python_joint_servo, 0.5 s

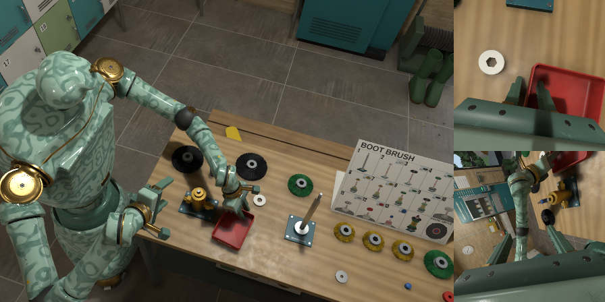R joints 70 48 -32 122 127 -83 -83, 467 -98 1075, 15 86 -49, -8 -49 -87, 72. L joints 76 8 -64 63 67 -91 -113, 689 50 800, 43 -6 -90, -14 -99 0, 30. Torso joints 227. Base. Camera 735 -535 1994, -13 56 -82, 95 31 6
right.servo_j([1.215, 0.835, -0.558, 2.124, 2.220, -1.441, -1.444])
right.gripper.move(0.072)
left.servo_j([1.331, 0.137, -1.111, 1.101, 1.165, -1.580, -1.970])
left.gripper.move(0.030)
torso.move(0.227)
base.move(0.000, 0.000, 0.000)

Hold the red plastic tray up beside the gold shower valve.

right.servo_j([1.214, 0.835, -0.558, 2.124, 2.220, -1.441, -1.445])
left.servo_j([1.328, 0.140, -1.111, 1.107, 1.163, -1.578, -1.969])
left.gripper.move(0.001)
